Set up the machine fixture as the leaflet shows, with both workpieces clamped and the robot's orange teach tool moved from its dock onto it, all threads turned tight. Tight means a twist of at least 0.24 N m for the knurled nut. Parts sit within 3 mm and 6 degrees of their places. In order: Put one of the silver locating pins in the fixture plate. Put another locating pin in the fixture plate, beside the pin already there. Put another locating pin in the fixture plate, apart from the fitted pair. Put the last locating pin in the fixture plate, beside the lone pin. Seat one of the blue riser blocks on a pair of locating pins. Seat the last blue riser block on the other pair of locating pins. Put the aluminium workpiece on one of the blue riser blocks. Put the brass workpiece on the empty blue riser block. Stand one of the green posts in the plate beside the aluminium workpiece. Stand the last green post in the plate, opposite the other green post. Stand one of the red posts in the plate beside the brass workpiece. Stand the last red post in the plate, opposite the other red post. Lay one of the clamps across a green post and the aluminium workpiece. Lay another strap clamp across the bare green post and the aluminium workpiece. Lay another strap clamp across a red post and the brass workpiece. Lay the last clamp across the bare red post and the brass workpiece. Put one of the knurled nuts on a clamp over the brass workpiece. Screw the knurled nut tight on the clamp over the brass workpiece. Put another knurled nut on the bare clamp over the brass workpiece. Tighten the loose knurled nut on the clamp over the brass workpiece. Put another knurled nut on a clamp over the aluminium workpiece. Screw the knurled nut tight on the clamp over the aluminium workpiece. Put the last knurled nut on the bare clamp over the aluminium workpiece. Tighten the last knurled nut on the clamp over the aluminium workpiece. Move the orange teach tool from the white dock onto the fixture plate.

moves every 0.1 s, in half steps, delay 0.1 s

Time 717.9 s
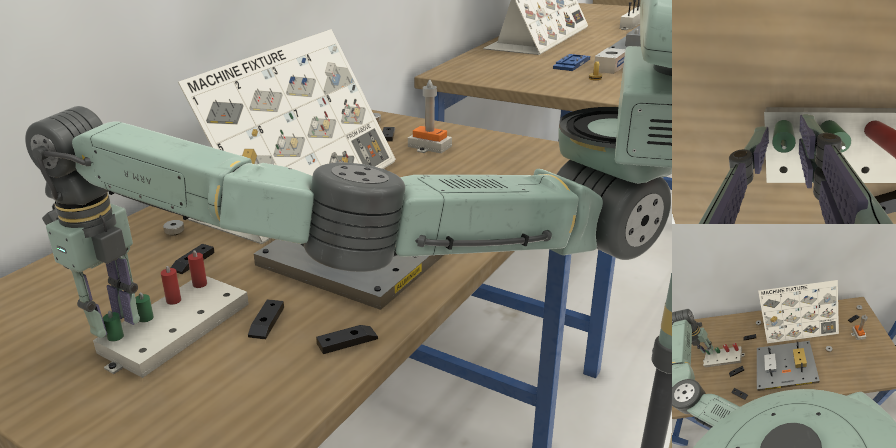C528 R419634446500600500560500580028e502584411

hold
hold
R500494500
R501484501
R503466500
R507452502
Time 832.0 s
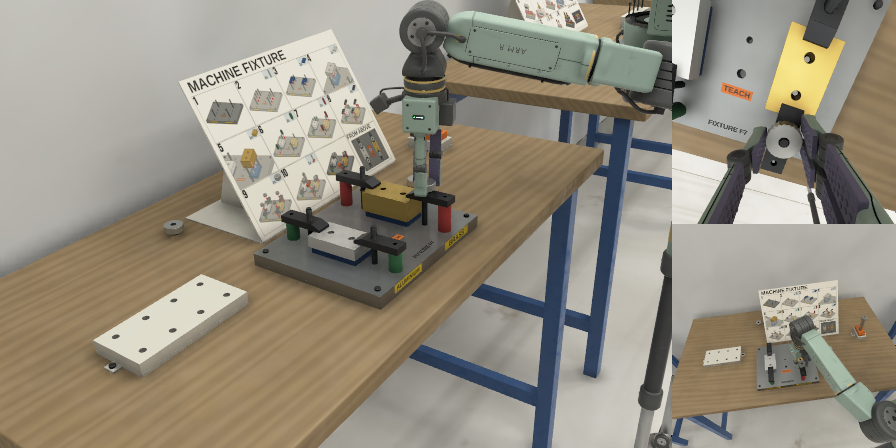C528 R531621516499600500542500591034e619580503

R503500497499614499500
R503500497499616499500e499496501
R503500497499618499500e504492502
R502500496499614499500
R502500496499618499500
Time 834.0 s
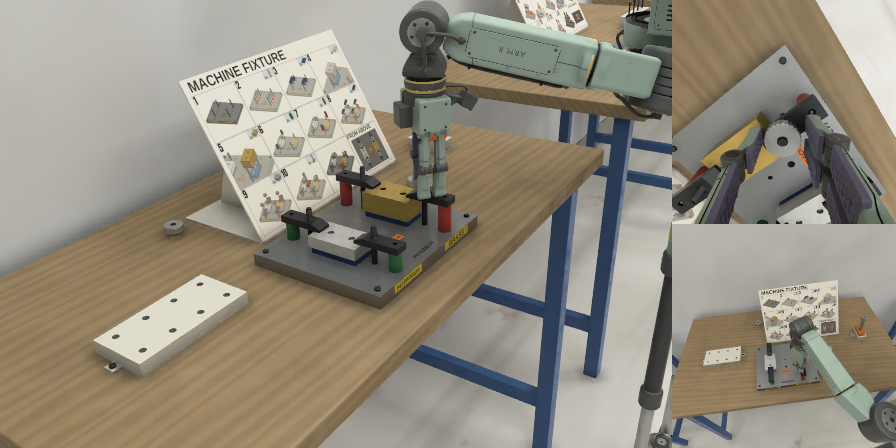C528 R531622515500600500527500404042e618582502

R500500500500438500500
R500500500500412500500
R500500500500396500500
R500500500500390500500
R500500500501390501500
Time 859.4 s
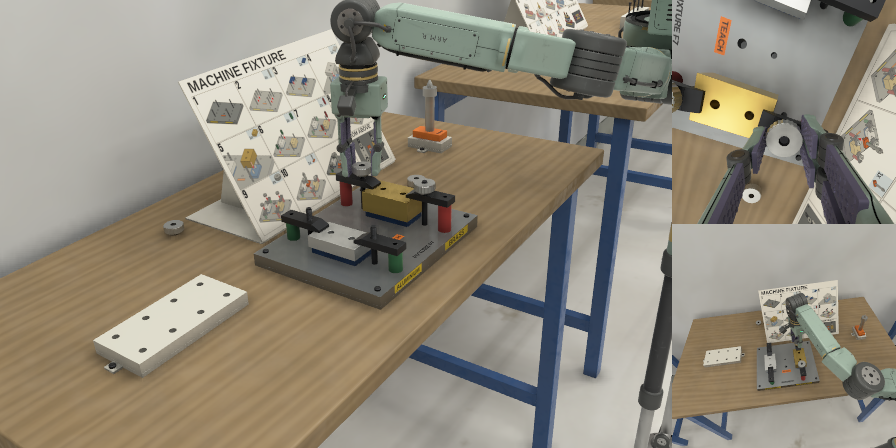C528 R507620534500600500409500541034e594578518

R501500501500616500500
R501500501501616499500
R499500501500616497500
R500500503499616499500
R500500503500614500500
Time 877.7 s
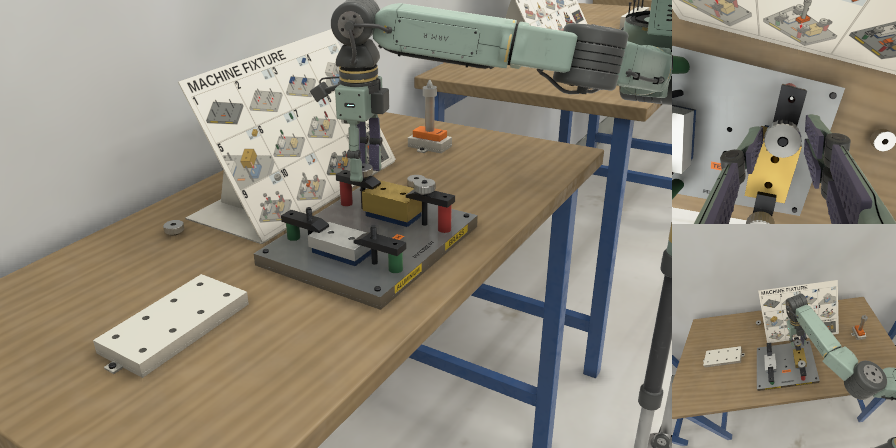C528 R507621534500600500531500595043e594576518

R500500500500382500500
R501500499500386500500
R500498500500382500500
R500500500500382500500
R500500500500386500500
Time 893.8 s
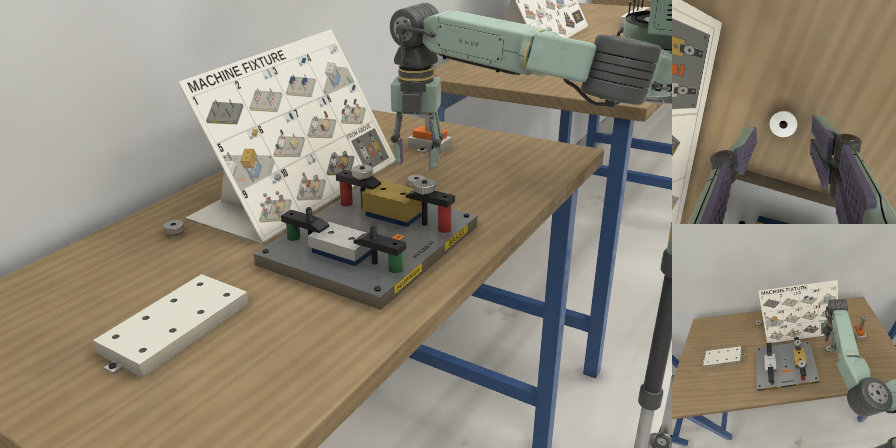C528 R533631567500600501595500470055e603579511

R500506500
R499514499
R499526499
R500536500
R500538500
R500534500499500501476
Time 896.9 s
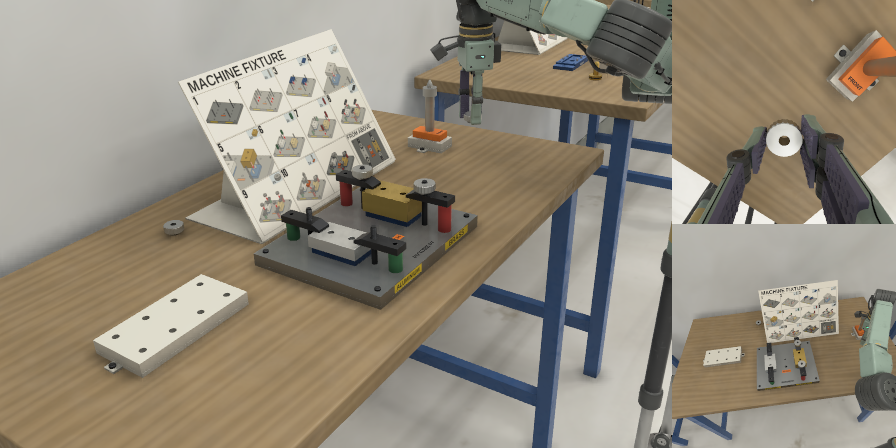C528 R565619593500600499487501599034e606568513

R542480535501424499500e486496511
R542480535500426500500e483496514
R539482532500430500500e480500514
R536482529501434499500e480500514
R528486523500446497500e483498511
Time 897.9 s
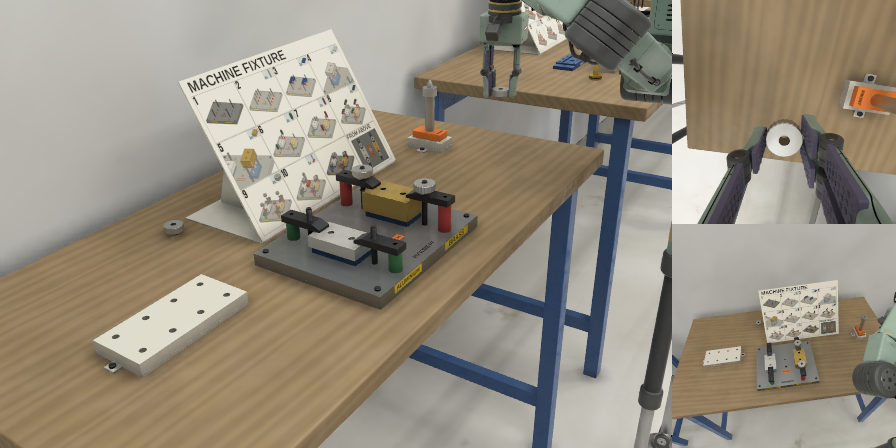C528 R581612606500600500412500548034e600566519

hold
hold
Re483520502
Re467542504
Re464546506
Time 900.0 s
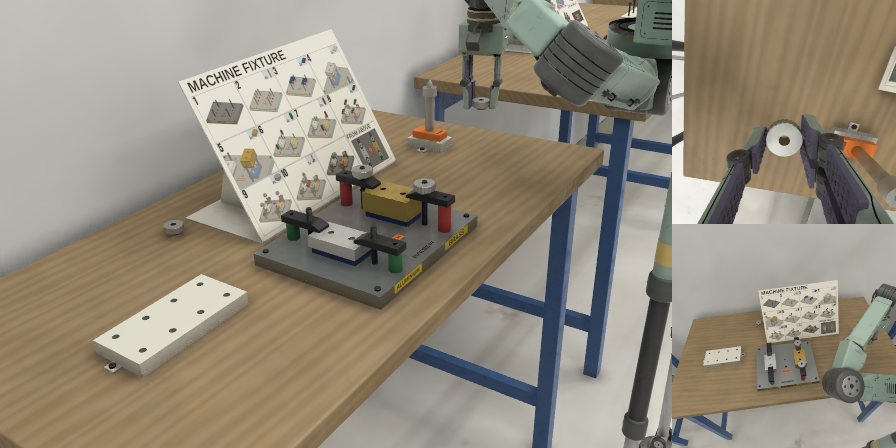C528 R566612587500600500409500542034e585574503

B505539517
B505542518
B505544519
B505545519
B505546519
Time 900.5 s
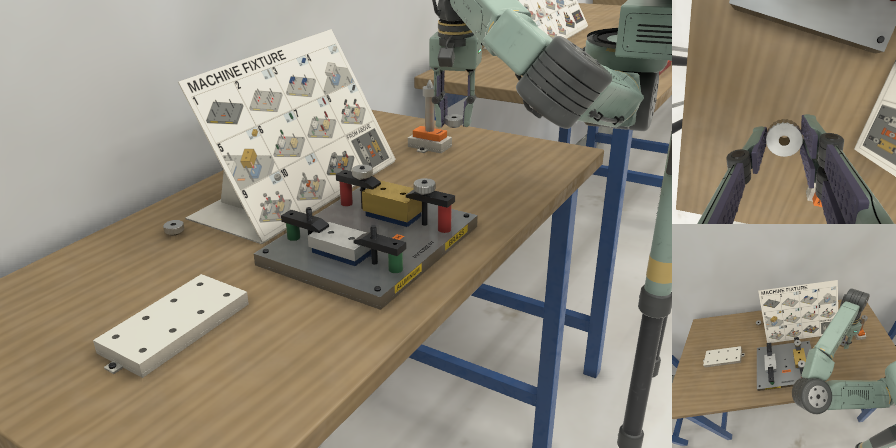C528 R549612563500600500407500536034e574574481

B505546519
B505546520
B505547520
B505546519
B505545519
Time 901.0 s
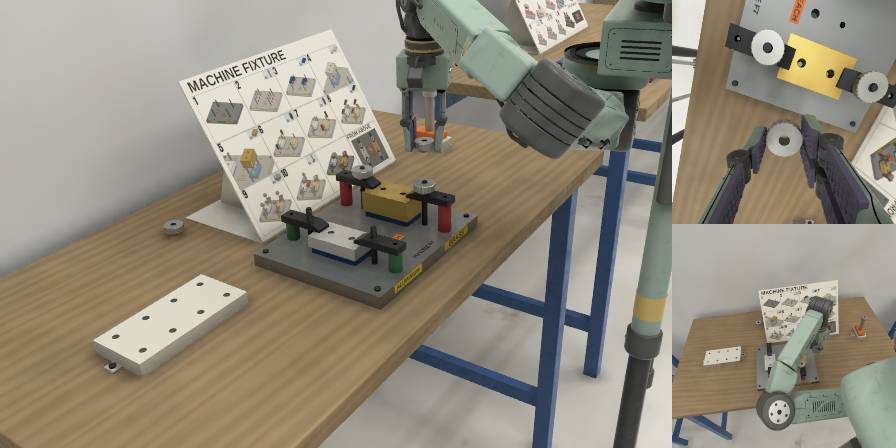C528 R532612534500600500405500530034e563574455

B505541518
B505540517
B505538516
B504535515
B504532514
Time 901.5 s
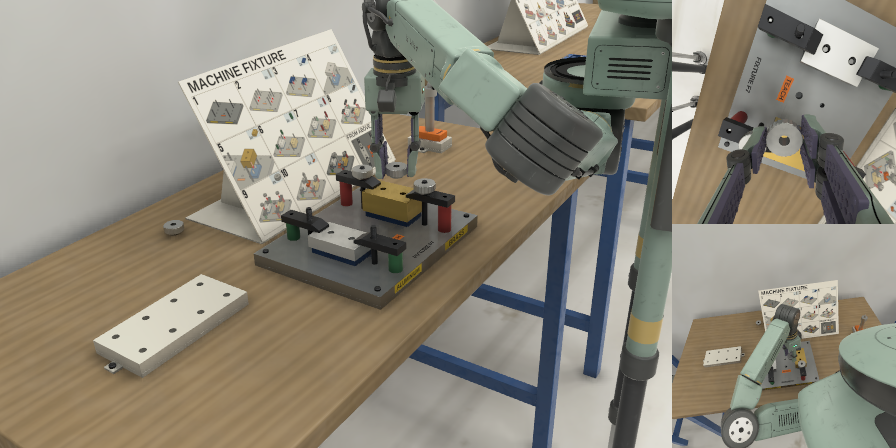C528 R519612509500600500403500524034e554574430

B504530513
B503526511
B502522509
B502518507
B502513506
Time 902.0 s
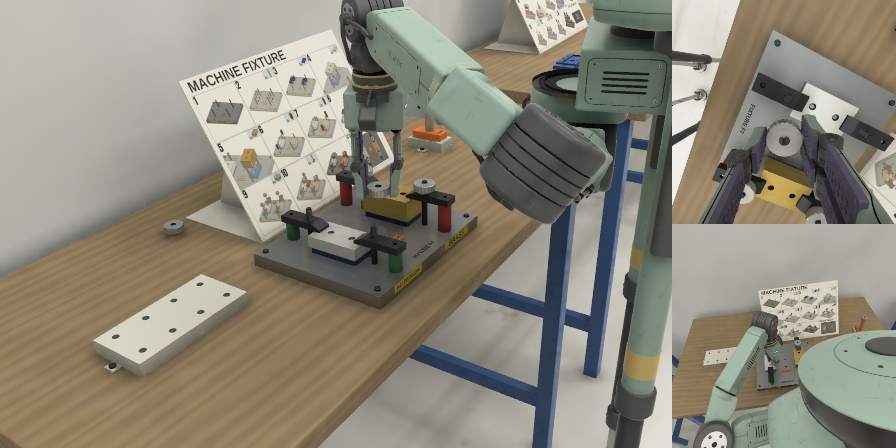C528 R511612491500600500402500520034e549574414

B502509504
B501505502
hold
hold
hold
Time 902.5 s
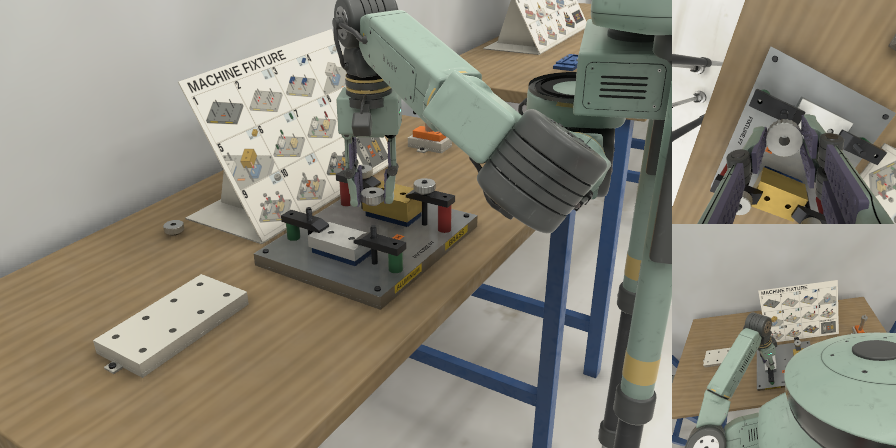C528 R509612487500600500402500519034e548574409

R499506499e507494499
R499514496500498500500e517488498
R500524494500496500500e527482496
R500530492500496500500e523492495
R499526493
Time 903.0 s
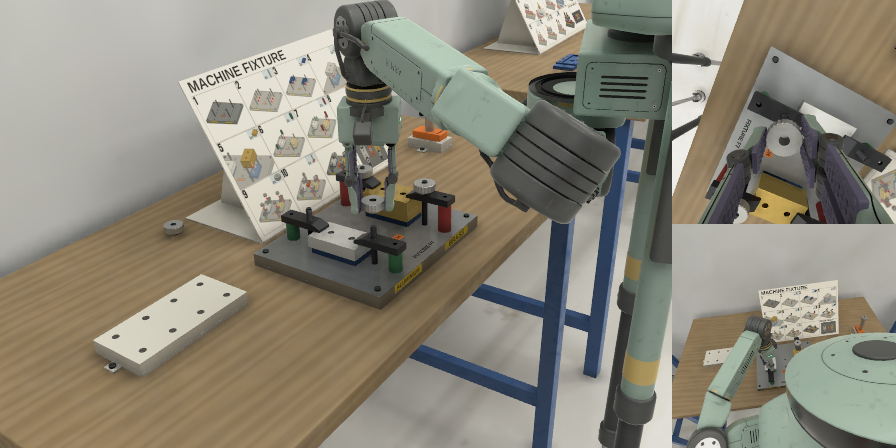C528 R509615486500600500401500517034e551571409

R499518496500498500500
R500508497
hold
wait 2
R500502500
R500506500
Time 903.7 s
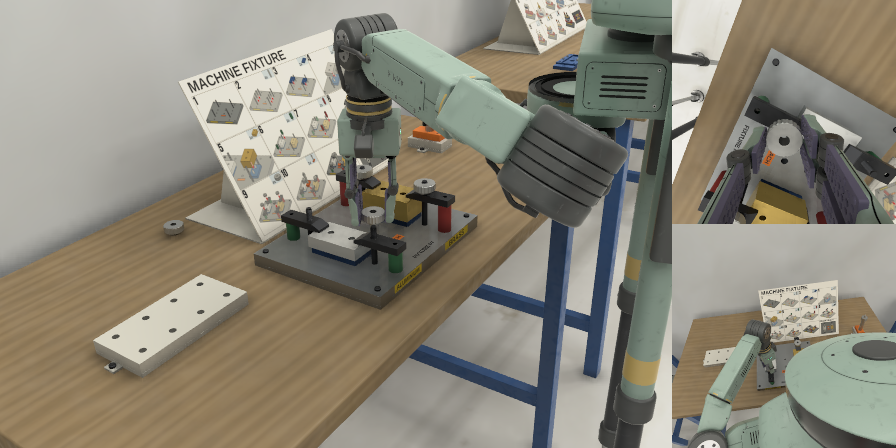C528 R509619486500600500401500516034e552572408

R500508500
R500510500
R500510500
R501510501
R501510501
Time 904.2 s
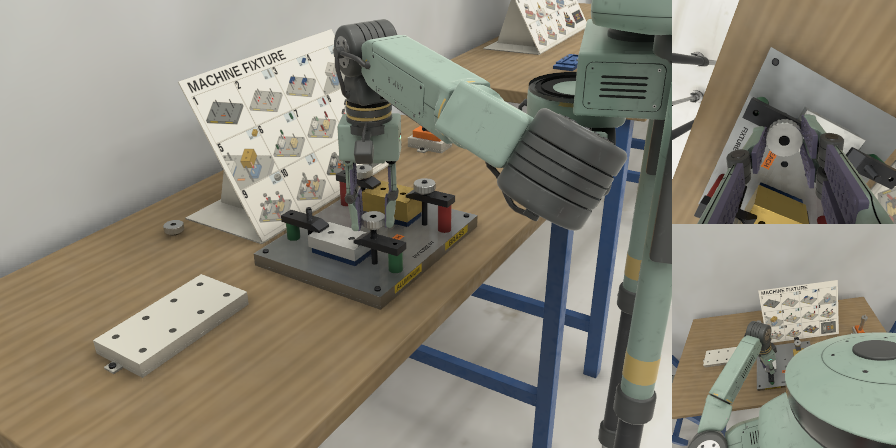C528 R509621486500600500401500516034e552573407

R500512500
R500512500
R500510500
R500508500
hold
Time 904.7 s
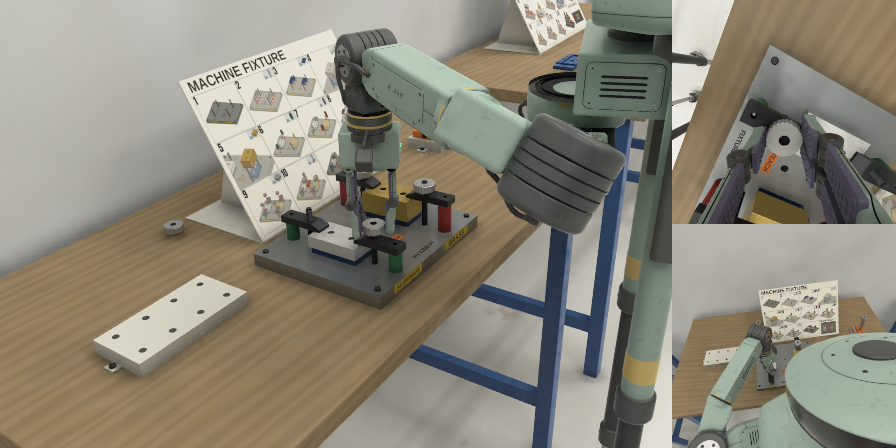C528 R509624486500600500401500516034e552574407

R500500500
hold
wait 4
R500500500500534500500
R500500500500572500500
R500500500500598500500e487526495
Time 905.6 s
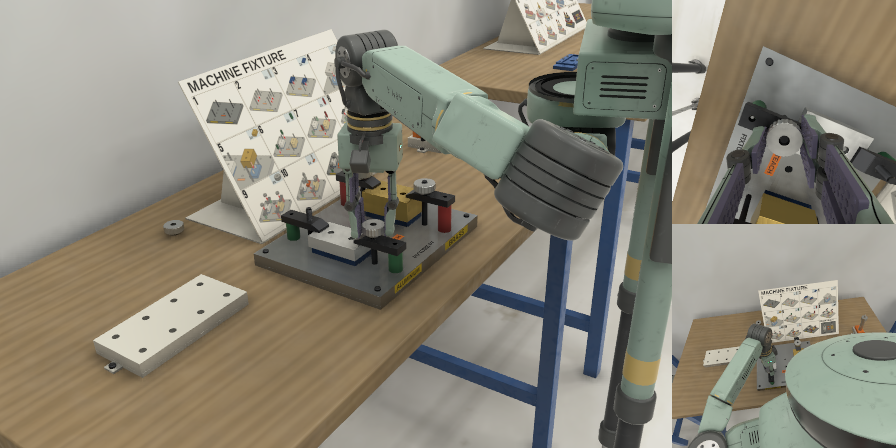C528 R509624486500600500405500531034e551575407

R500500500500610500500e492518497
R500500500500616500500e496510498
R500500500500616500500e503498500
R500500500500616500500e500500500
R500500500500614500500e499502501
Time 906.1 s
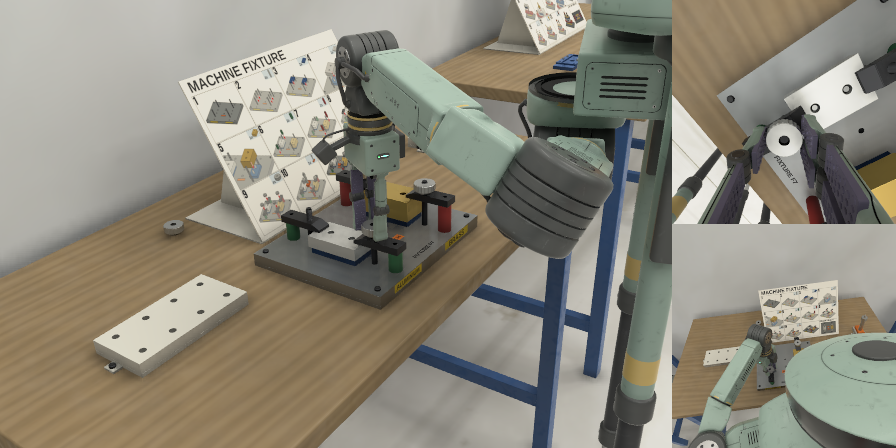C528 R509624485500600500473500596034e549580406

R500500500500618500500e501496501
R499500501500618500500e499500501
R500500503500618500500e496502501
R500500503500616500500e501494501
R501500501500616500500e499500501
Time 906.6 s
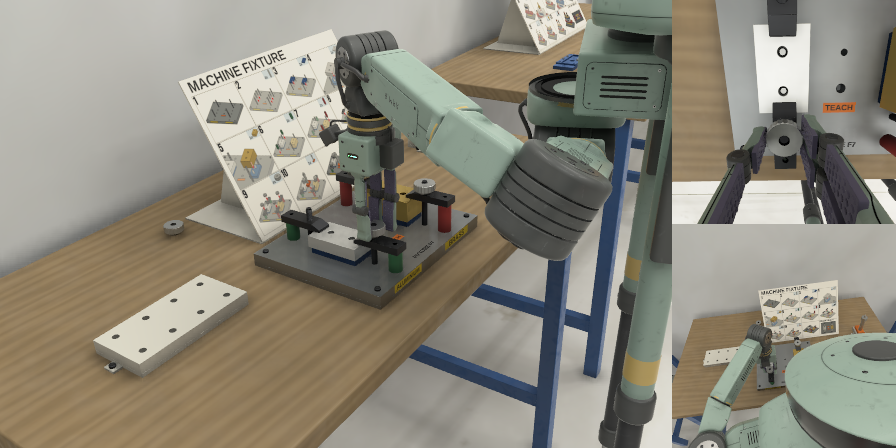C528 R509624485500600500570500571034e549580406

R501500501500616500500e497506500
R501500501500616500500e500500500
R501500501500616500500e499500501
R501500501500616500500e499500501
R501500501500616500500e501496501
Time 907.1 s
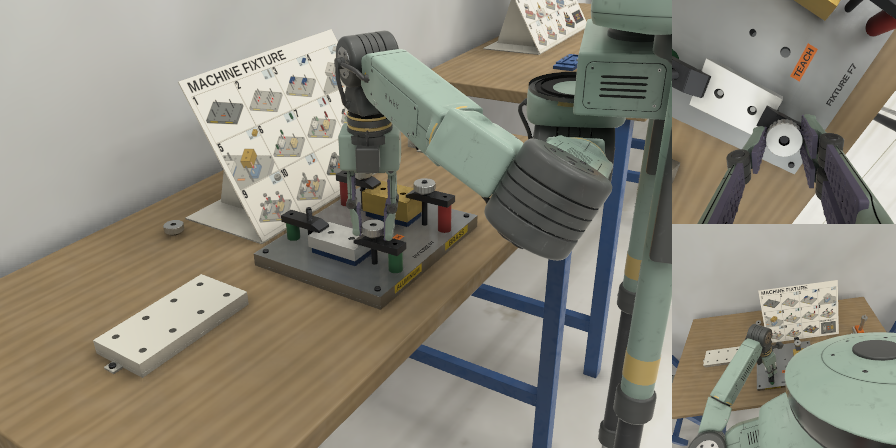C528 R509624485500600500597500476034e549580406

R501500501500618500500e499502501
R501500501500616500500e499502501
R501500501499618499500e500496500
R501500501499618499500e497500500
R503500500499614499500e497504500
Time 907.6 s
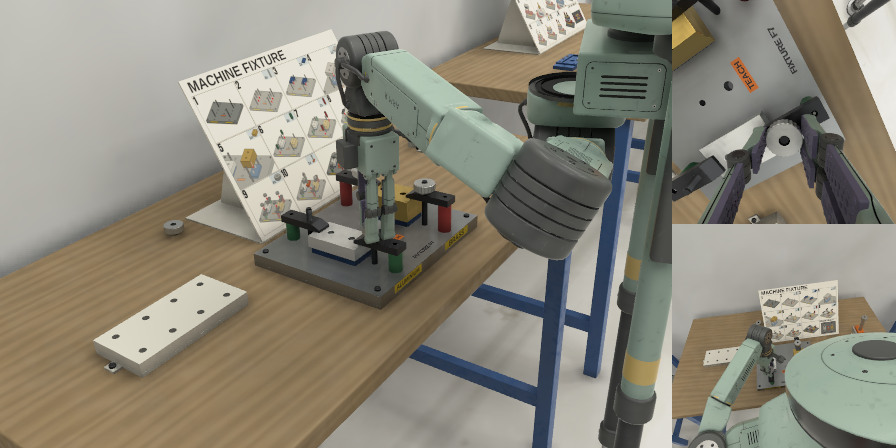C528 R509624486499600500528500404034e549580406

R503500500500614500500e504496502
R503500500500604500500e499504501
R503500500499590499500
R500500500499554499500
hold
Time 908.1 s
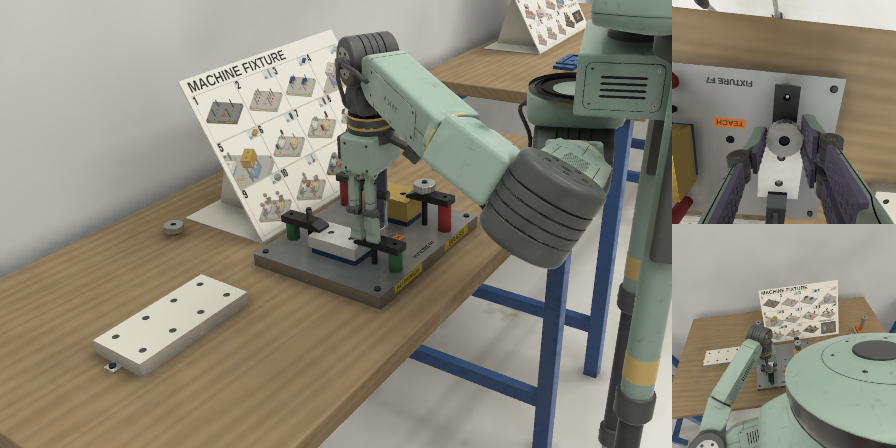C528 R509625486500600500442500418034e548582406

hold
hold
R501500499500500500510
R501500499500500500507
hold
hold
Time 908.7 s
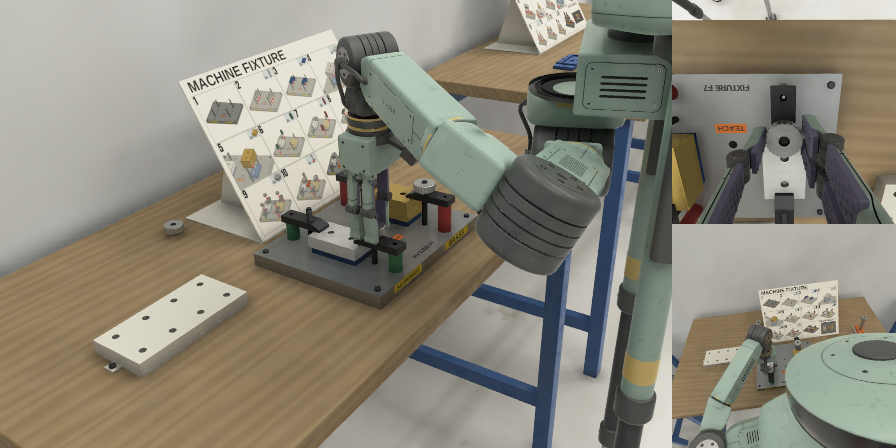C528 R509625486500600500439500421038e547584406

R499500501500482500500
R499500501500448500500e517468500
R500500500500416500500
R501498499500396500500e535438505
R500498500501386501500
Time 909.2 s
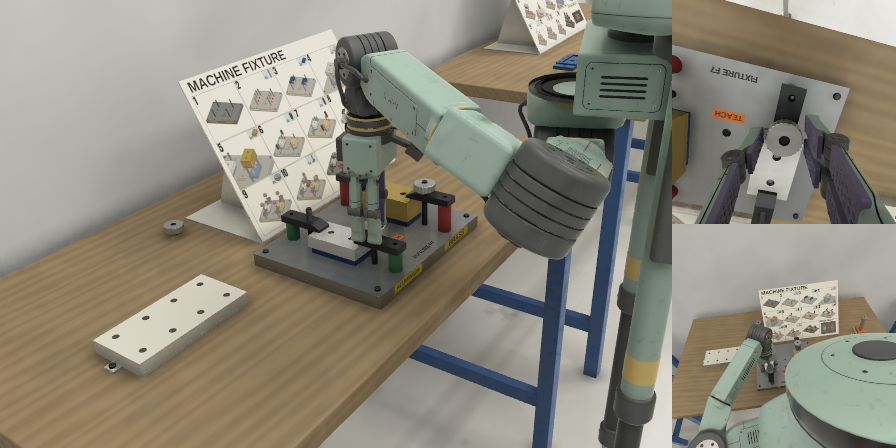C528 R509625486500600499468499405042e550578407

R500500500501386501500e525460506
R501500501503384500500e511486503
R500500500501382499500e503498500
R500500500500384500500e499504499
R500500500500384500500e496508498
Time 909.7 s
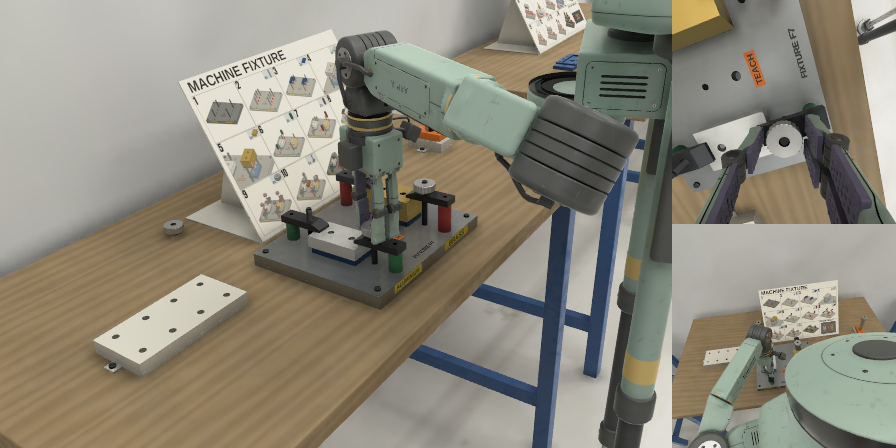C528 R509624486500600500565500424042e555569408

R500500500500386500500e503496500
R499500499500386500500e504494502
R500500500500384500500e500500500
R500500500500384500500e497506497
R500500500500382500500e499502499
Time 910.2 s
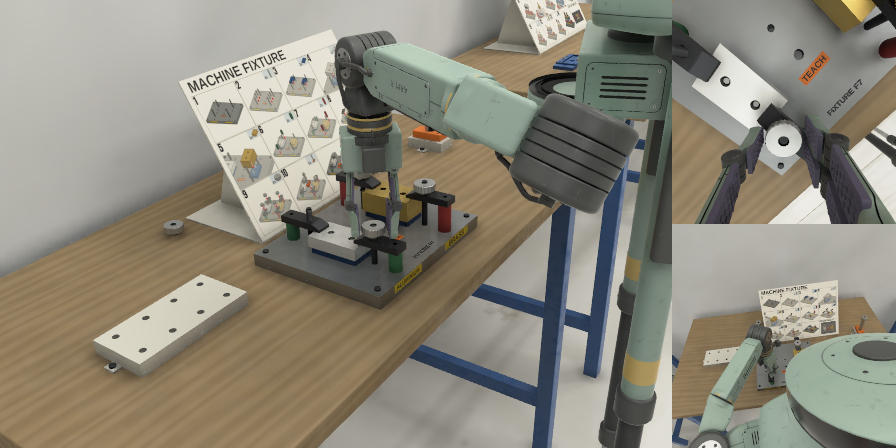C528 R509624486500600500599500516042e555569408

R500500500500384500500e499504499
R500500500500384500500e503498500
R500500500500384500500e504494502
R500500500500386500500e503496500
R500500500500384500500e497508497
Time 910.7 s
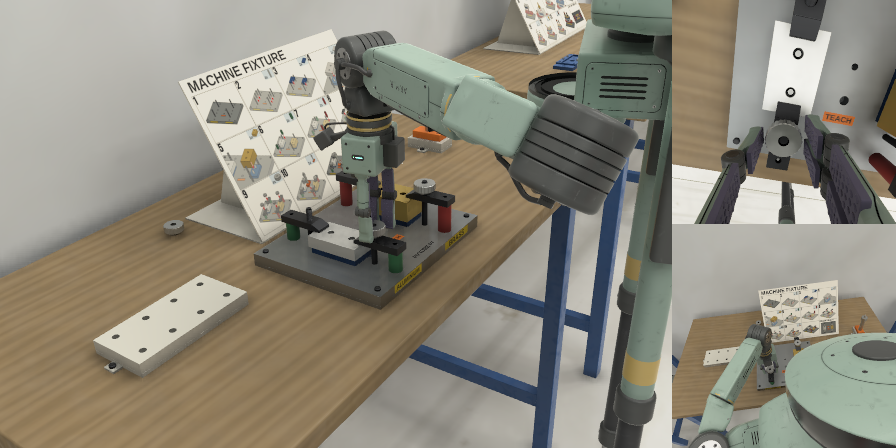C528 R509624486500600500535500594042e555569408

R500500500500384500500e496508498
R500500500500384500500e500498500
R500500500500386500500e501496501
R500500500500384500500e501498501
R500500500500390500500e501498501
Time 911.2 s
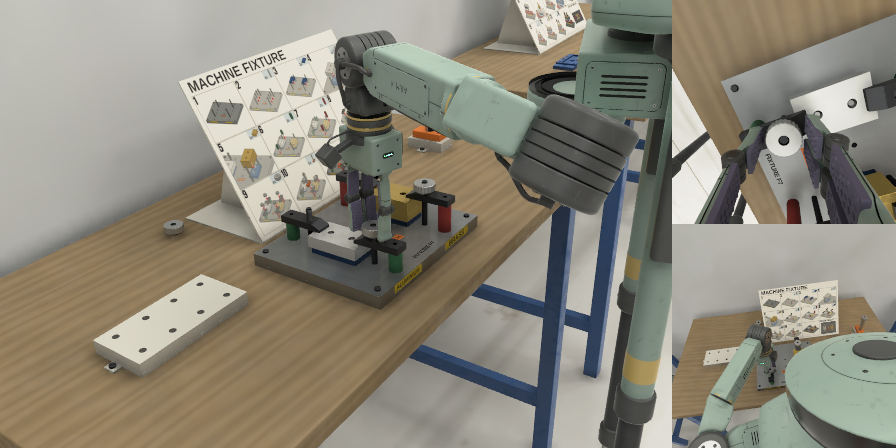C528 R509624486500600500437500578042e555569408

R500500500500402500500e508484503
R501500501500428500500e506488503
R500500500500466500500
R500500500
R500500500500500500500
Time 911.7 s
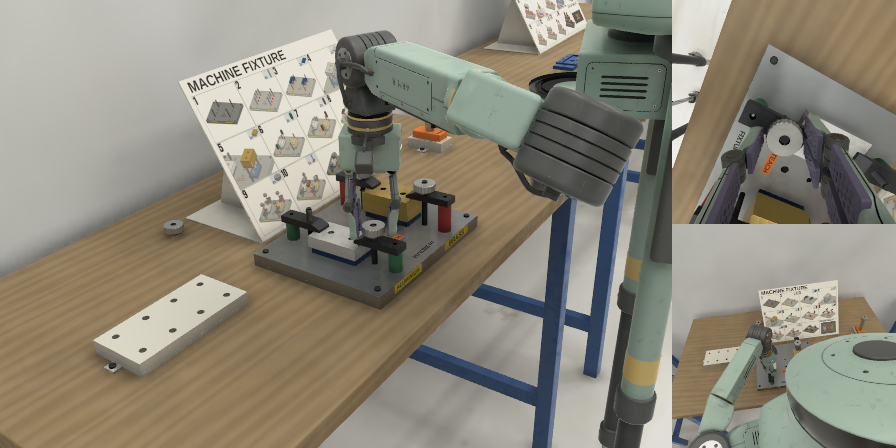C528 R509624486500600500401500516042e556568408

R500500500500500500489
R500500500
hold
hold
hold
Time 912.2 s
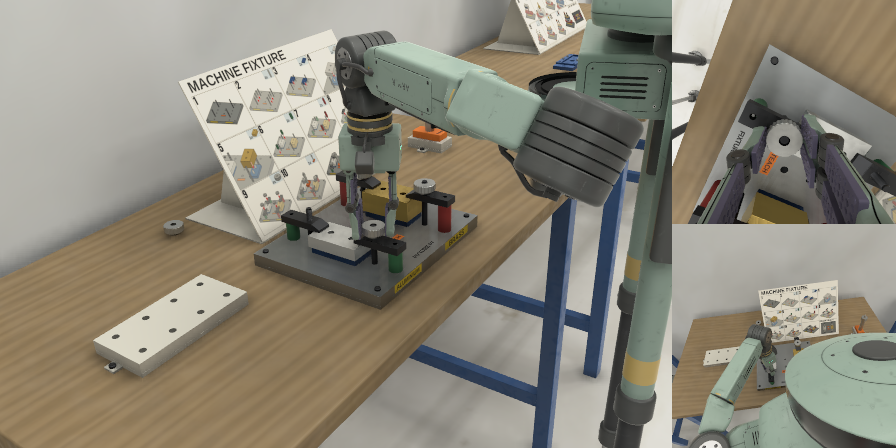C528 R509624486500600500401500516035e556568408

hold
R500500500500518500500
R500500500500552500500
R500500500500584500500
R500500500500602500500e465564489
R500500500500614500500e469554494
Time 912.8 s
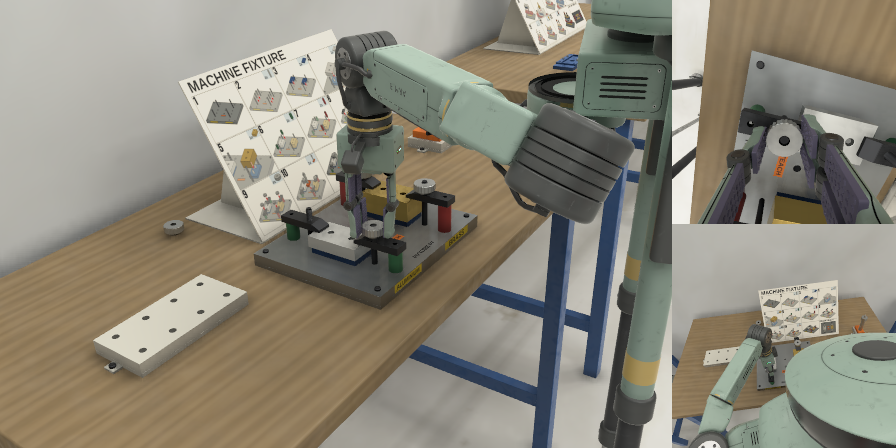C528 R509625486500600500412500547034e553573407

R500500500500614500500e484526498
R500500500500616500500e499500501
R500500500500616500500e500500500
R500500500500618500500e499502501
R501500501500618500500e500496503
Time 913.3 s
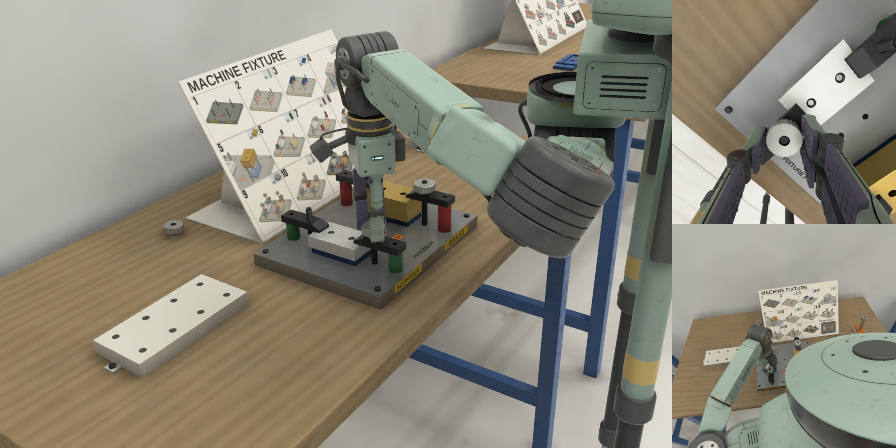C528 R509625485500600500494500600034e550580406

R501500501500616500500e499500501
R501500501500614500500e497504500
R501500501500618500500e499500501
R501500501500618500500e499500501
R501500501500618500500e499500501
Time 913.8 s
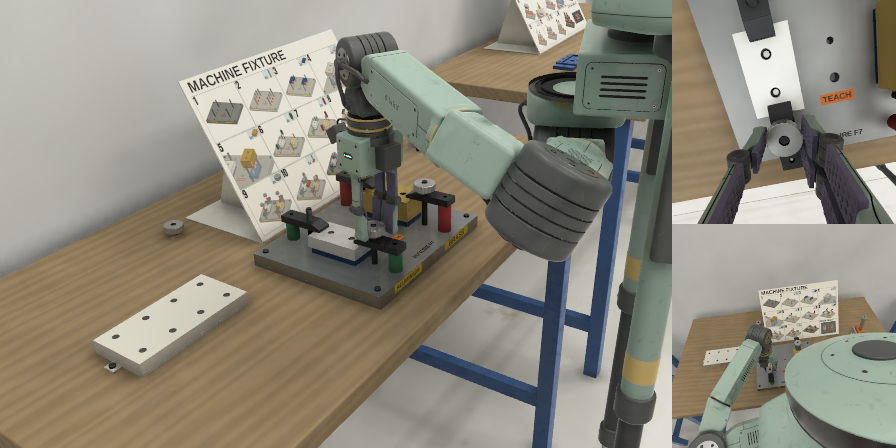C528 R509625485500600500583500556034e549580406

R501500501500616500500e501494501
R501500501500618500500e500498500
R501500501500618500500e499500501
R501500501500616500500e501496501
R501500501500616500500e500500500
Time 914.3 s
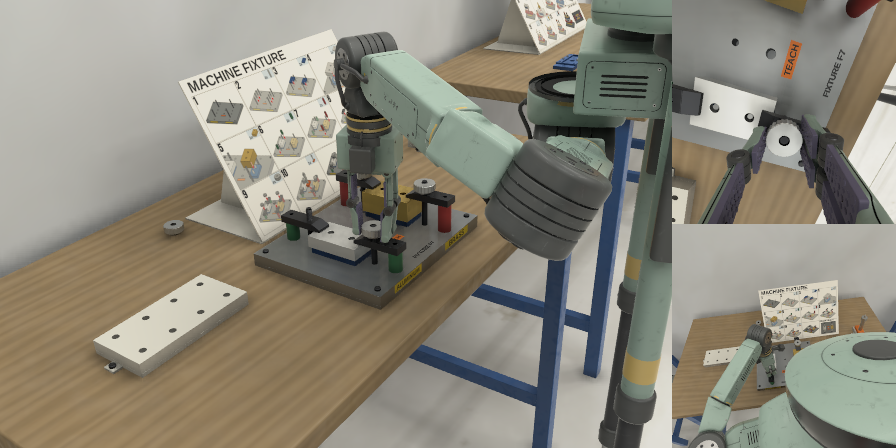C528 R509625485500600500585500447034e549580406

R501500501500618500500e497504500
R501500501500618500500e500500500
R503500500500614500500e501498501
R503500500500618500500e500502500
R503500500500610500500e504494502
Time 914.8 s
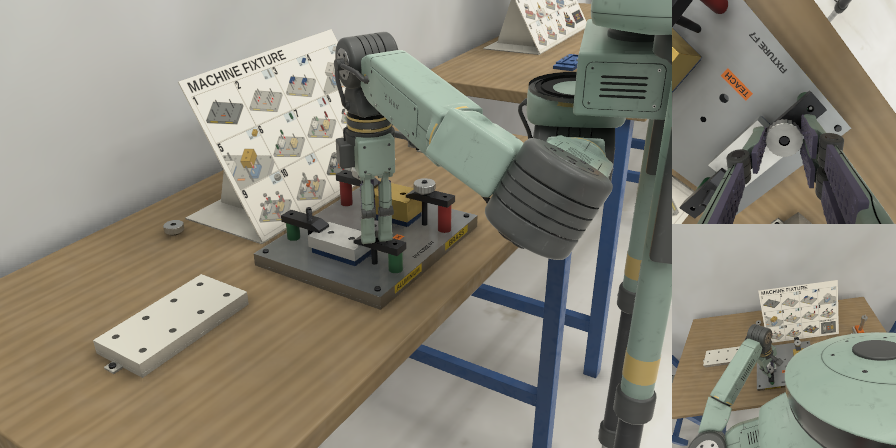C528 R509625486500600500508500400034e549580406

R501500501499598499500e493508498
R500500500499572499500
R500500500500536500500
hold
hold
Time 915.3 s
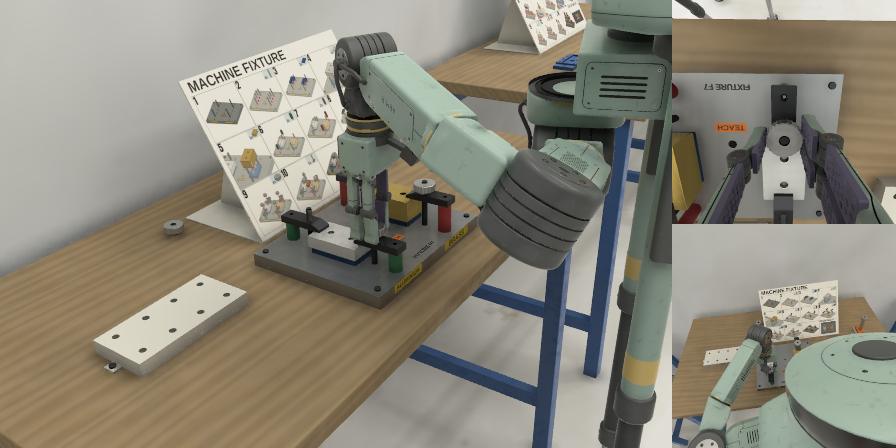C528 R509625486500600500439500420034e547583406

R500500500500500500510
R500500500500500500507
hold
hold
R500500500500494500500
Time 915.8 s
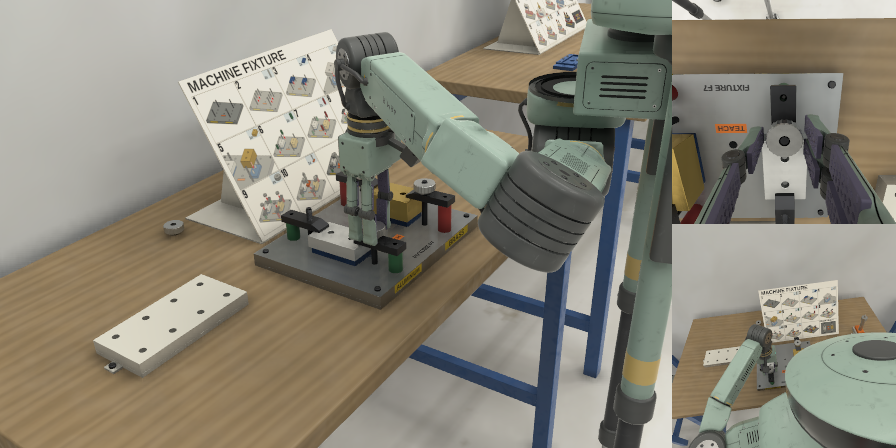C528 R509625486500600500439500421042e548583406

R500500500500464500500e513476502
R500500500500432500500
R501500499500406500500e532440508
R501500499500392500500
R500498500500384500500e522460506
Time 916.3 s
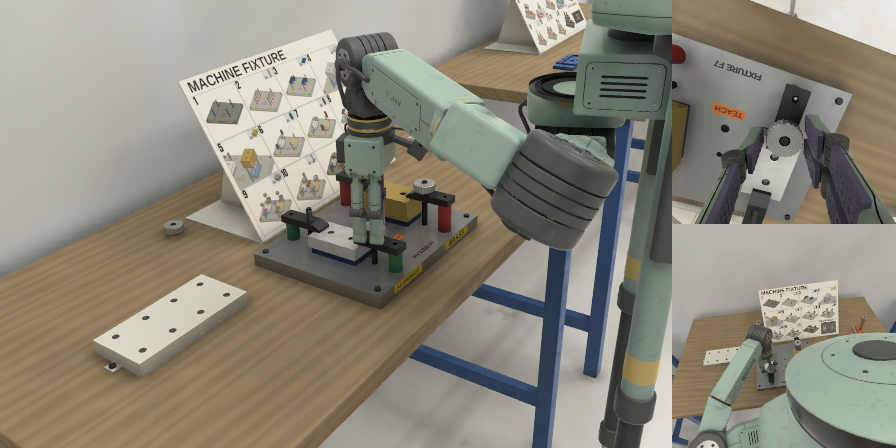C528 R509625486500600500476500403042e551576407

R500498500501382499500e513480505
R500500500501382501500e507492502
R500500500500382500500e500502497
R500500500500386500500e494510497
R500500500500384500500e503498500
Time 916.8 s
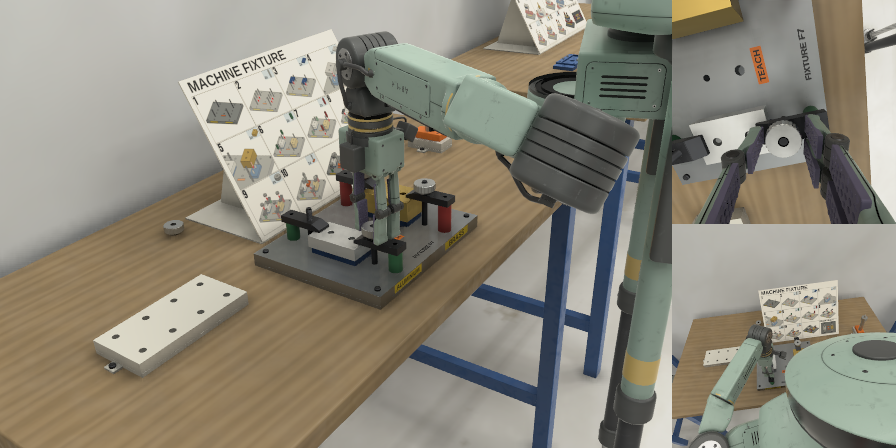C528 R509625486500600500572500431042e555569408

R500500500500386500500e503496500
R500500500500386500500e499502499
R500500500500384500500e499502499
R500500500500384500500e501502499
R500500500501384501500e499508499
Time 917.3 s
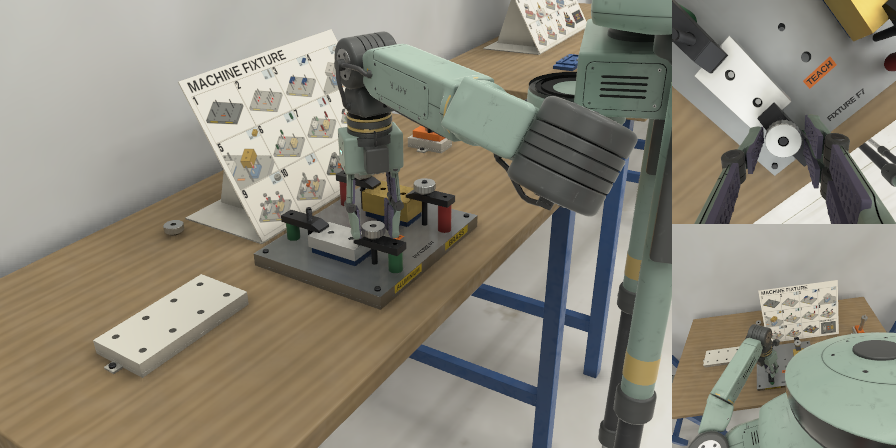C528 R509625486500600500596500527042e555570408

R500500500500384500500e503496500
R500500500500384500500e504492502
R500500500500386500500e500500500
R500500500500384500500e494510497
R500500500500384500500e497504500
